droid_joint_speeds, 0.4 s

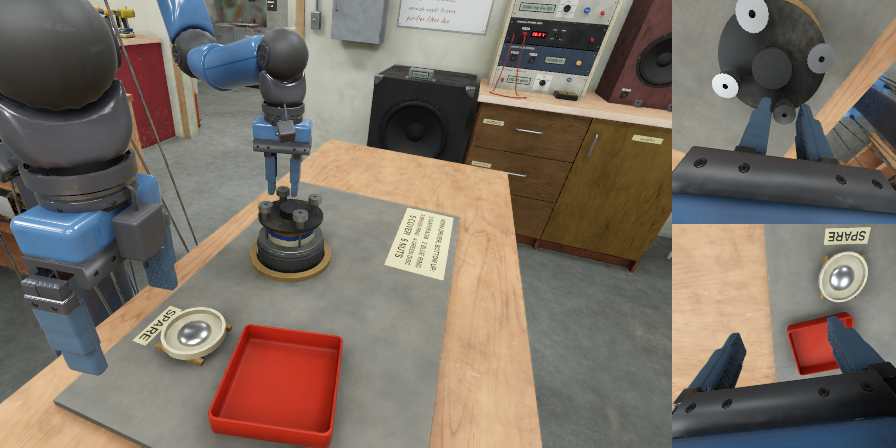R joints 35 16 100 0 -115 -35, 438 -465 1029, 0 0 -100, 0 100 0, 94. L joints -38 23 81 0 -104 138, 467 -88 988, -1 0 -100, -99 -17 1, 30. Torso joints 825. Base. Camera 655 -673 1287, -12 84 -52, 98 18 7

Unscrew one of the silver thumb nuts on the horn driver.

[0.00, 0.00, 0.00, 0.00, 0.00, 0.00, 0.00, 0.00, -0.01, 0.01, 0.00, 0.01, -2.25, 0.68, 0.000, 0.000, 0.000, 0.000]
